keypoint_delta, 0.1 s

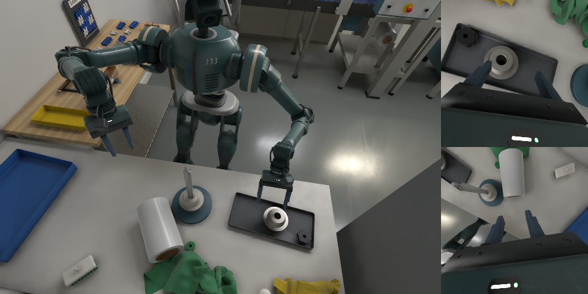R -278 561 415, 14 96 -25, -84 -2 -54, 44. L 225 831 368, -11 81 -58, -99 -2 16, 92. Base. Camera 938, 3 80 60, 100 -3 0

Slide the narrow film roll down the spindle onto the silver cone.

R496518502523491487521491473 B500500500
